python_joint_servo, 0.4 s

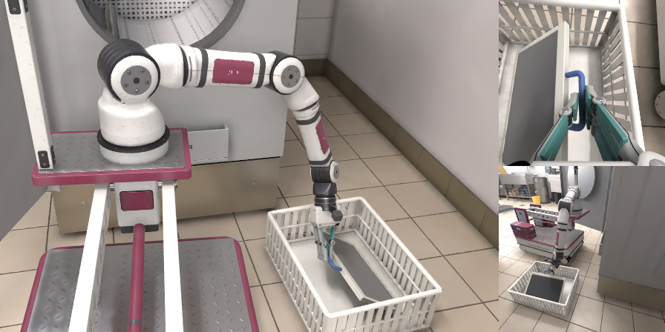R joints 72 93 -9 68 -35 33 -51, 368 -530 162, -48 0 -88, -15 98 9, 10. Torso joints 51. Camera -725 -76 1182, 83 -16 -53, -16 -99 5
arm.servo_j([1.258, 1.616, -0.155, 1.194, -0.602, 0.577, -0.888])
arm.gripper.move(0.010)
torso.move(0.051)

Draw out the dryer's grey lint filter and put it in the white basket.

arm.servo_j([1.251, 1.786, -0.166, 1.055, -0.597, 0.558, -0.853])
arm.gripper.move(0.000)
